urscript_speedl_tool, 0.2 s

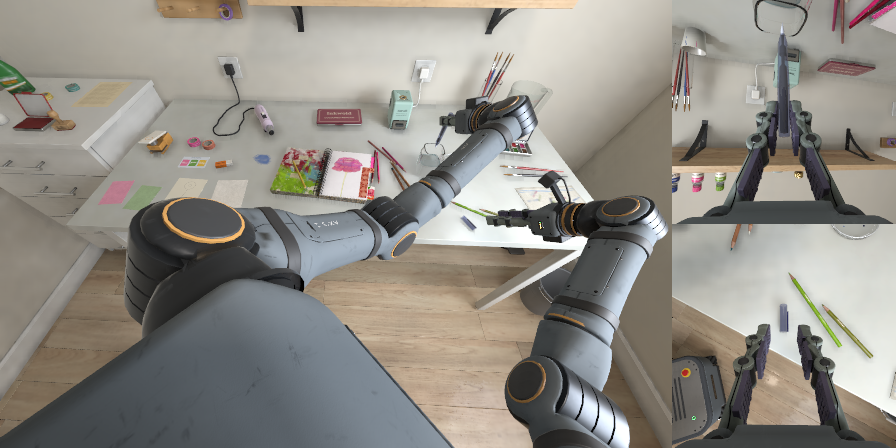R 420 491 369, -27 75 60, 91 0 41, 31. L 312 374 621, -10 52 85, -98 10 -17, 12. Camera 592, 0 81 58, 100 0 0

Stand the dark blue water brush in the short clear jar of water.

speedl(in_tool([0.000, 0.000, 0.000, 0.00, 0.00, 0.00]), a=5) # right
rq_move(181) # right
speedl(in_tool([0.121, 0.001, 0.101, 0.00, 0.00, 0.00]), a=5) # left
rq_move(255) # left
